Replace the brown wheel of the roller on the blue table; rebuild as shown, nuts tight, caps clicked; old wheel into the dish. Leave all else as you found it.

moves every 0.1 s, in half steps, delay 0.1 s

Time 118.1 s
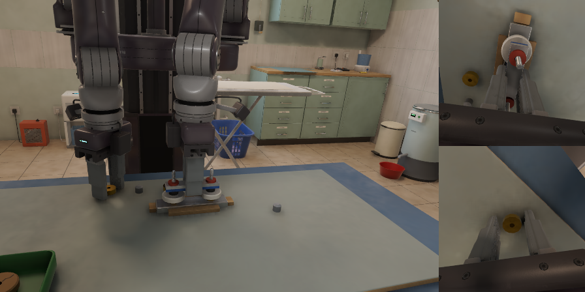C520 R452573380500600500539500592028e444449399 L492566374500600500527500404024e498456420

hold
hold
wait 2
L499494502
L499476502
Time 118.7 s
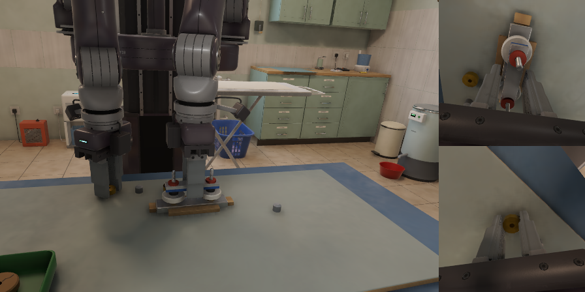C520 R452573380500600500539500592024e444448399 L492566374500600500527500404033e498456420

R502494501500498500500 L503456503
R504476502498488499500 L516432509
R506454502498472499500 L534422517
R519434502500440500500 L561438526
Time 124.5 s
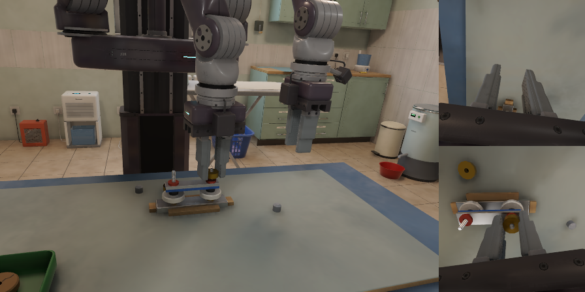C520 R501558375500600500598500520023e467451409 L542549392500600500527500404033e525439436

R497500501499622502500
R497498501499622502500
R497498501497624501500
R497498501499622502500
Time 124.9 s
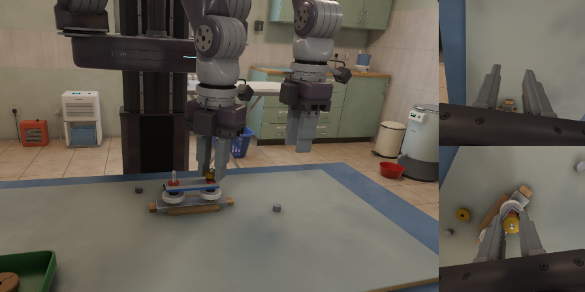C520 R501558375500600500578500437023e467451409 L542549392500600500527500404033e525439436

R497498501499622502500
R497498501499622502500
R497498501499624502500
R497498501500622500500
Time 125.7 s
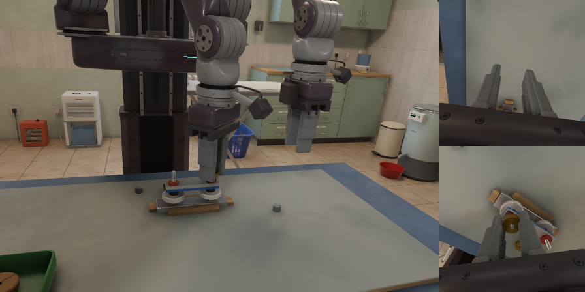C520 R501558375500600500449500414023e467451409 L542549392500600500527500404033e525439436

hold
R497498501500452500510
R497498501500402500500
R497498501500376500500
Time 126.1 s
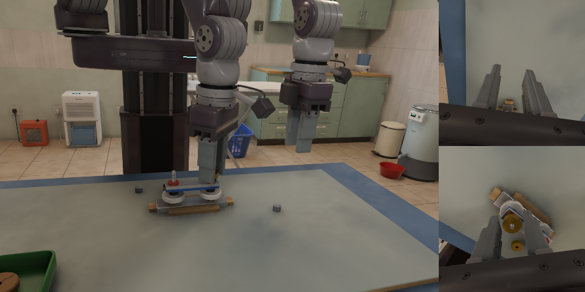C520 R501559375500600500479500402033e467451409 L542549392500600500527500404033e525439436

R499498502503376499500
R497498501503376499500
R497498501501376498500
R497498501500378500500
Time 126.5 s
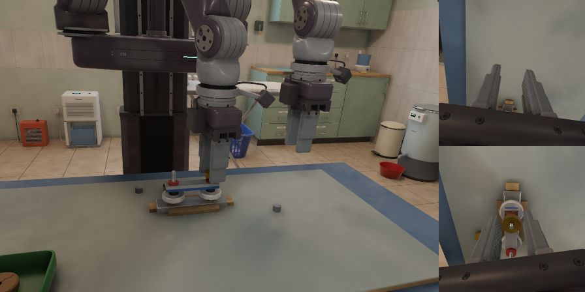C520 R501559375500600500563500423033e467451409 L542549392500600500527500404033e525439436

R497498503500376500500
R497498503500376500500
R497498501501376498500
R497498501503376499500
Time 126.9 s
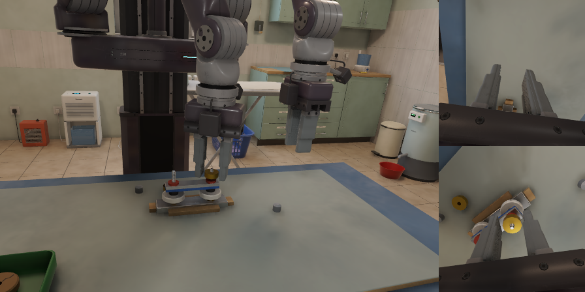C520 R501558375500600500600500502033e467451409 L542549392500600500527500404033e525439436

R497498501502378501500
R497498501500378500500
R499498502500376500500
R497498501501376498500
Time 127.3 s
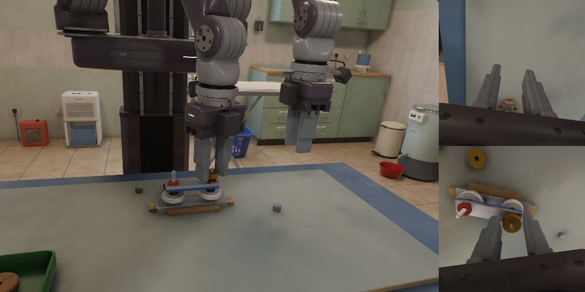C520 R501558375500600500561500579033e467451409 L542549392500600500527500404033e525439436

R497498501501378498500
R497498501500378500500
R497498501500376500500
R497498501500376500500
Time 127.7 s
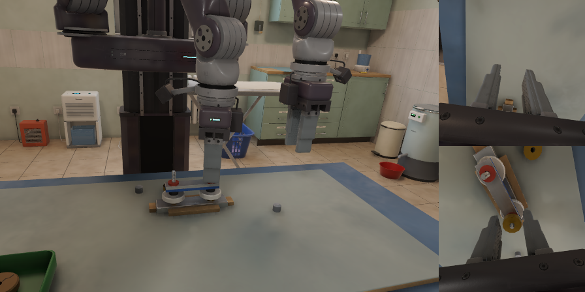C520 R501558375500600500477500597033e467451409 L542549392500600500527500404033e525439436

R497498503500376500500
R498498504500376500500
R499498502501376498500
R497498501501378498500
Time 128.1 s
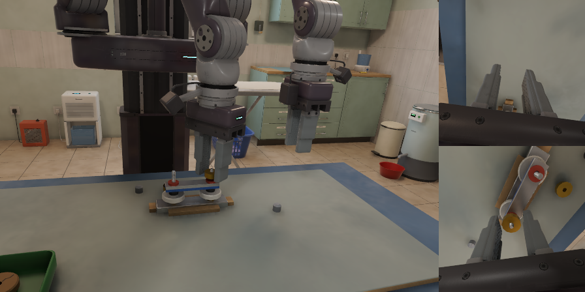C520 R501558375500600500409500543033e467451409 L542549392500600500527500404033e525439436

R496498500500386500500
R497498501500426500500
R499498502500470500500
hold
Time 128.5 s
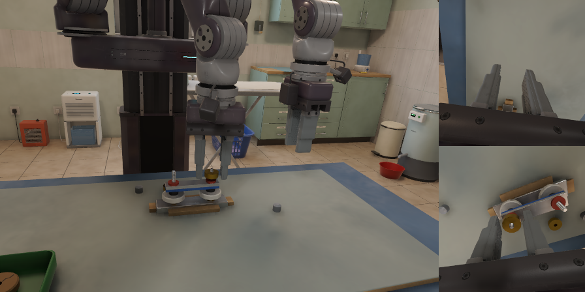C520 R501558375500600500401500489033e467451409 L542549392500600500527500404033e525439436

hold
R497498501500552500488
R497498501500600500500
R497500501498622499500
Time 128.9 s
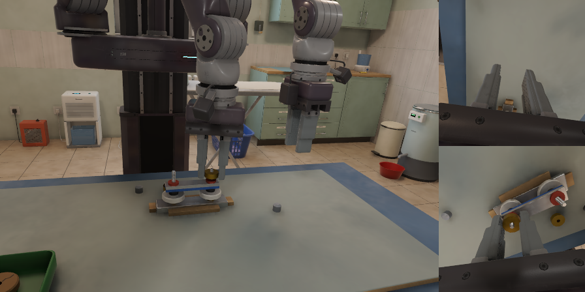C520 R501558375500600500403500523025e467451409 L542549392500600500527500404033e525439436

R497500501498624499500
R497500501500624500495
R497500501500624500500
R497500501499624502500
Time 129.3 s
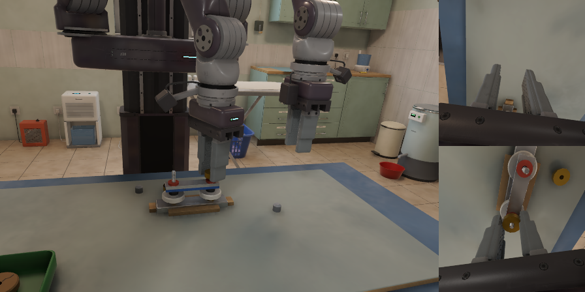C520 R501558375500600500457500590025e467451409 L542549392500600500527500404033e525439436

R497500501499624502500
R497500501500624500500
R497500503498622499500
R497500503497622501500
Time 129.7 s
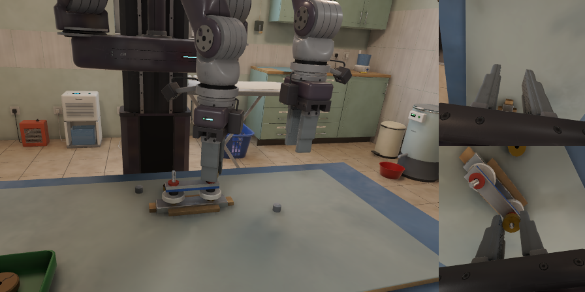C520 R501558375500600500543500590025e467451409 L542549392500600500527500404033e525439436

R497500503499624502500
R497500501500624500500
R497500501500624500500
R497500501500624500500
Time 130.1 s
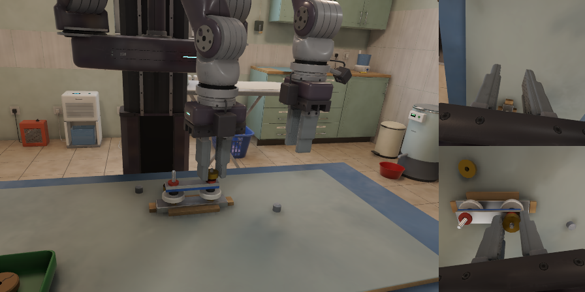C520 R501559375500600500597500522025e467451409 L542549392500600500527500404033e525439436

R497498503499624502500
R497498503497624501500
R497498503497624501500
R497500501500624500500
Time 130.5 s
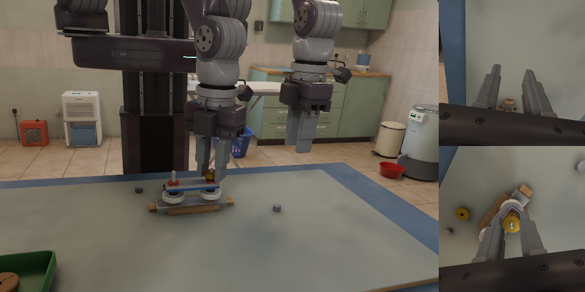C520 R501559375500600500578500438025e467451409 L542549392500600500527500404033e525439436

R497500501500624500500
R497498501500624500500
R497498501499622502500
R497498501499622502500
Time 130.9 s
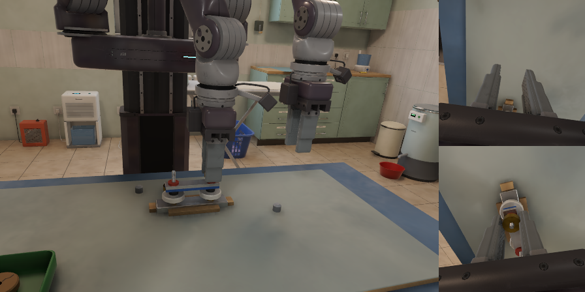C520 R501559375500600501500501400025e466451409 L542549392500600500527500404033e525439436

R497498501497614501500
R497498501498574499500
hold
hold
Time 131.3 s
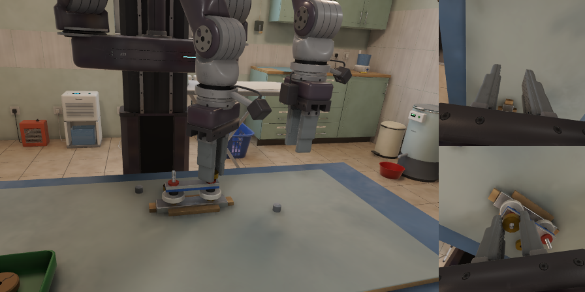C520 R501559375500600501448501415025e466451409 L542549392500600500527500404033e525439436

hold
R497498501500452500510
R497498501500402500508
R497498501500378500500
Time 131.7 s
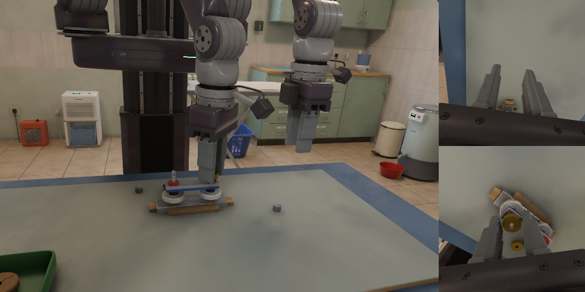C520 R501559375500600501479501402034e466451409 L542549392500600500527500404033e525439436

R497498501500376500500
R499498502501378498500
R499498502501378498500
R497498501501376498500
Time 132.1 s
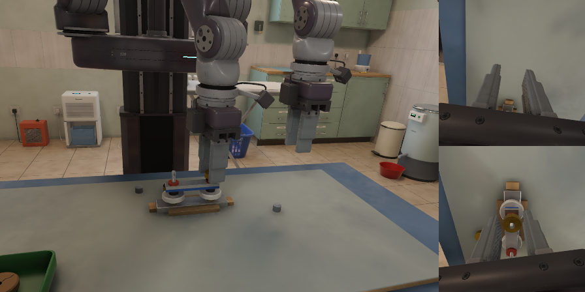C520 R501559375500600500563500423033e467451409 L542549392500600500527500404033e525439436

R497498501501376498500
R497498501500376500500
R497500501500376500500
R497498501502376501500
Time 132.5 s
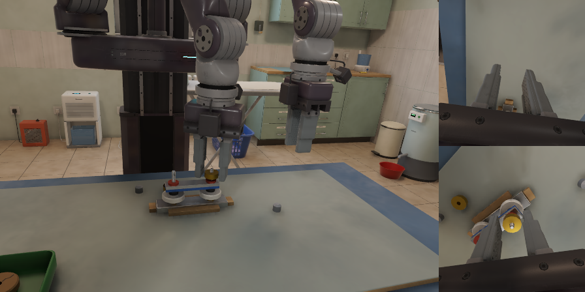C520 R501559375500600500600500501033e467451409 L542549392500600500527500404033e525439436

R497498501502376501500
R497498501501376498500
R498498504501378498500
R497498501500378500500
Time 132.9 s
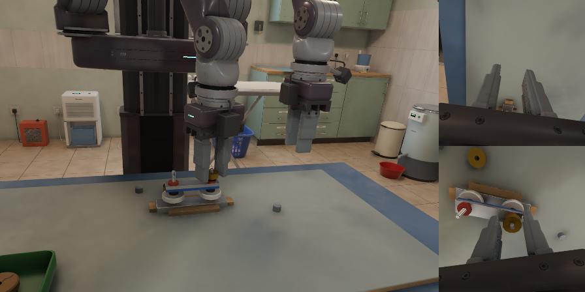C520 R501559375500600500562500579033e466451409 L542549392500600500527500404033e525439436

R497498501500378500500
R497498501500376500500
R499498502501376498500
R499498502501376498500
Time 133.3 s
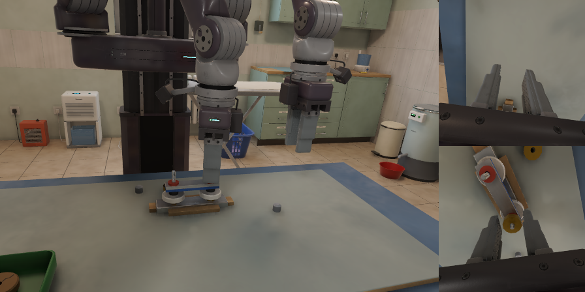C520 R501559375500600500477500597033e466451409 L542549392500600500527500404033e525439436

R497498501500376500500
R497498501500376500500
R497498501500376500500
R497498501500378500500
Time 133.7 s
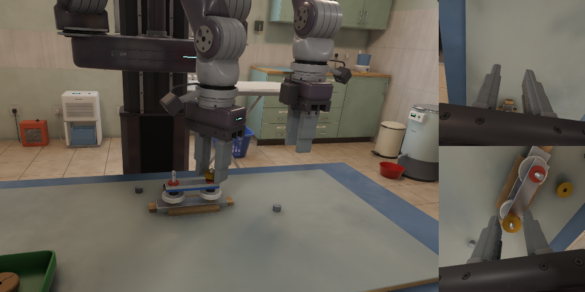C520 R501559375500600500410500543033e467451409 L542549392500600500527500404033e525439436

R497498503501384498500
R499498502501426498500
R497498501500472500500
hold
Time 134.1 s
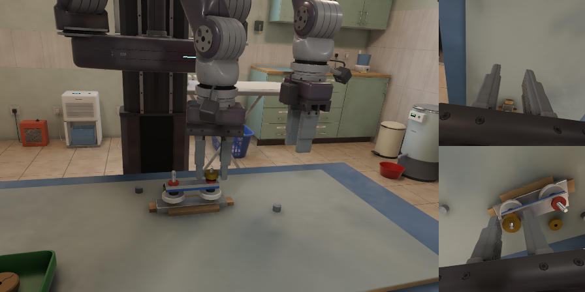C520 R501559375500600500401500489033e467451409 L542549392500600500527500404033e525439436

hold
R499498502500550500488
R499498502498600499500
R497498501498622499500
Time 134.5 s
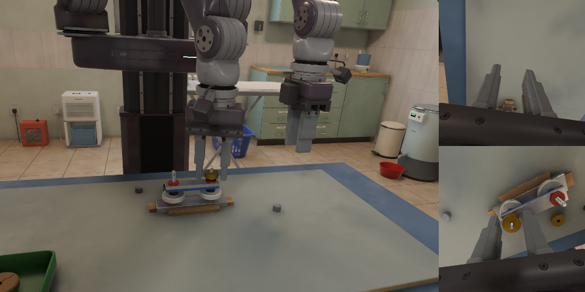C520 R501559375500600500403500523024e467451409 L542549392500600500527500404033e525439436

R497498501500624500500
R497498501500624500500
R497498501499624502500
R497498501499624502500
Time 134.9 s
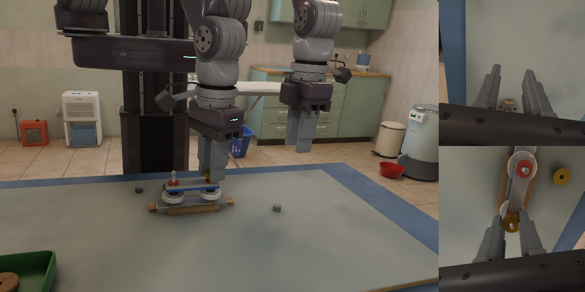C520 R501559375500600500457500590024e466451409 L542549392500600500527500404033e525439436

R497498501500624500500
R497498501498624499500
R497498501499624502500
R497498501499622502500
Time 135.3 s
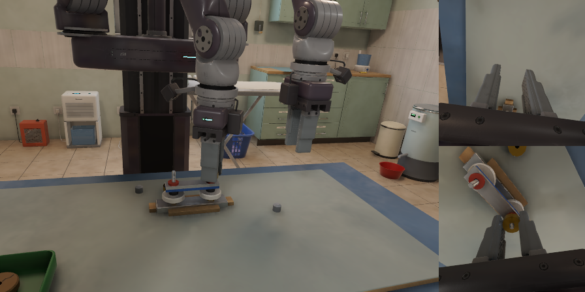C520 R501559375500600500544500590024e466452409 L542549392500600500527500404033e525439436

R497498501500624500500
R497498503498624499500
R497498501497624501500
R497498501499624502500
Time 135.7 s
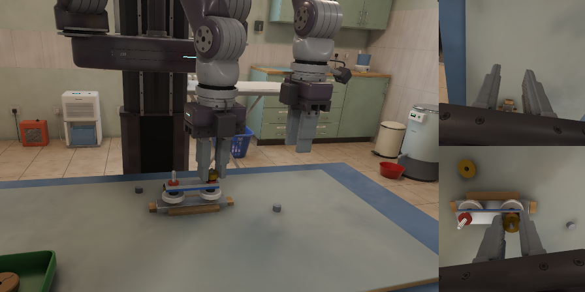C520 R501559375500600500598500522024e467451409 L542549392500600500527500404033e525439436

R497498501500624500500
R497498503498624499500
R497498501498624499500
R497498501500624500500
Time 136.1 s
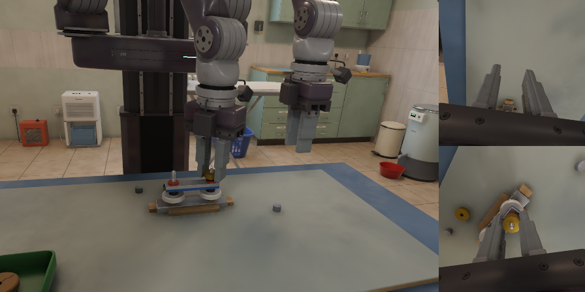C520 R501559375500600500578500438024e466451409 L542549392500600500527500404033e525439436

R497498501499624502500
R497498501499622502500
R497498501497622501500
R497498501498624499500
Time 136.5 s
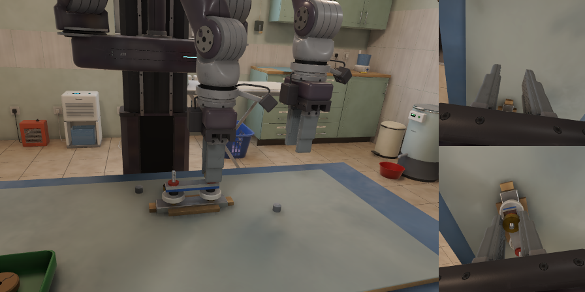C520 R501559375500600500500500400024e467452409 L542549392500600500527500404033e525439436

R497498501498616499500
R497498501500574500500
hold
hold
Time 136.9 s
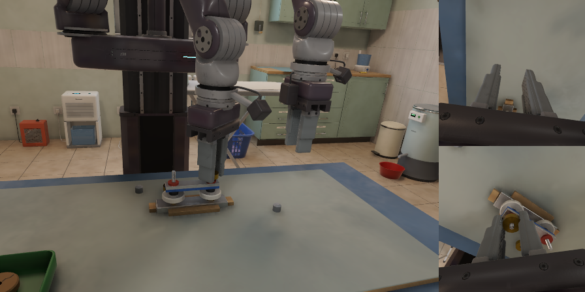C520 R501559375500600501448501415024e466452409 L542549392500600500527500404033e525439436

hold
R497498501500450500509
R497498501500400500500
R497498501500378500500
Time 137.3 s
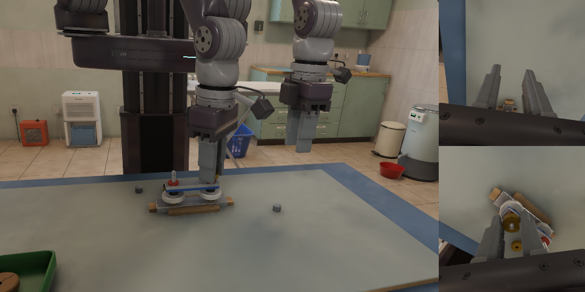C520 R501559375500600500480500402033e466452409 L542549392500600500527500404033e525439436

R498498504500378500500
R498498504501376498500
R497498501501374498500
R497498501501376498500
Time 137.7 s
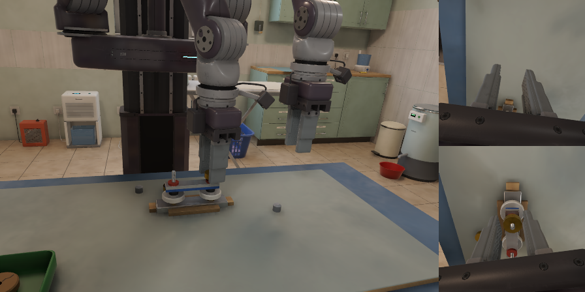C520 R501559375500600500563500422033e466452409 L542549392500600500527500404033e525439436

R497498501500376500500
R497500501500376500500
R497500501502376501500
R497498501502376501500
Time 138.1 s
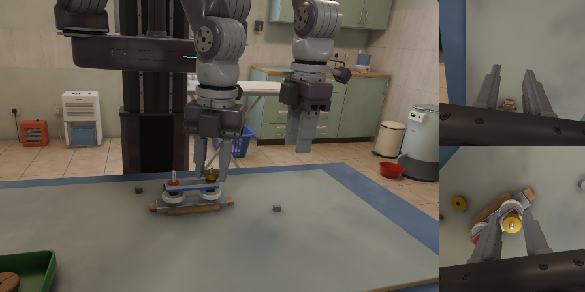C520 R501559375500600500600500501033e467452409 L542549392500600500527500404033e525439436

R497496501501376498500
R497498501501378498500
R497498503500378500500
R498498504500376500500
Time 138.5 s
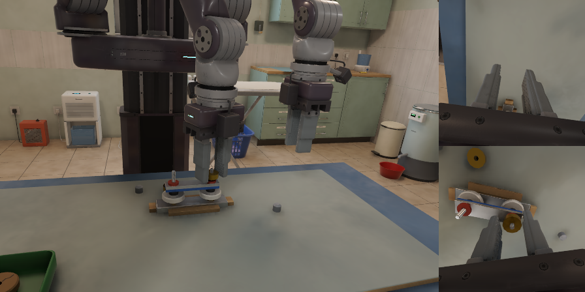C520 R501559375500600500562500579033e466452409 L542549392500600500527500404033e525439436

R499498502500376500500
R497500501502376501500
R497498501502376501500
R497498501501376498500
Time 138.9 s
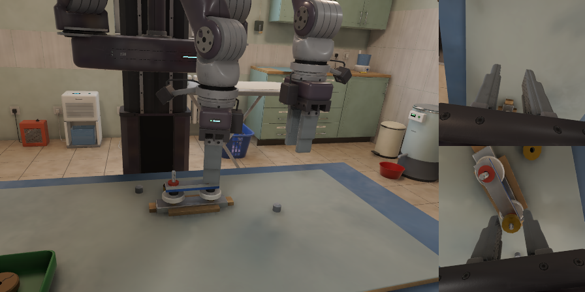C520 R501559375499600500477499597033e467452409 L542549392500600500527500404033e525439436

R497498501501376498500
R497498501501376498500
R499498502500378500500
R499498502500378500500
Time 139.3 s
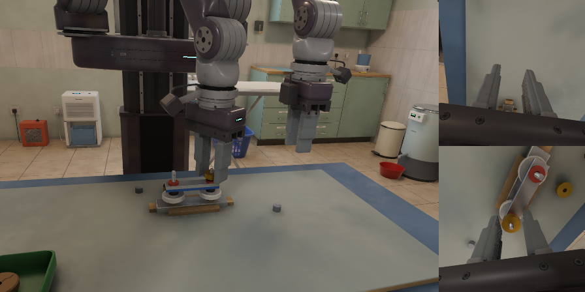C520 R501559375500600500410500543033e467452409 L542549392500600500527500404033e525439436

R497498501501386498500
R497498501501426498500
hold
R497498501500494500500
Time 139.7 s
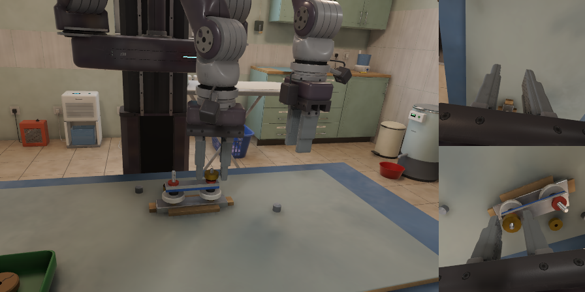C520 R501559375500600500401500489033e467452409 L542549392500600500527500404033e525439436

hold
hold
R499498502498552499488
R499498502498600499500
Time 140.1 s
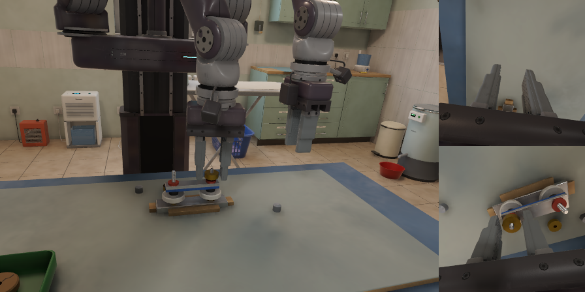C520 R501559375500600500400500501033e467452409 L542549392500600500527500404033e525439436

R497498503500624500500
R497498503500622500500
R497498501499624502500
R497498501499624502500
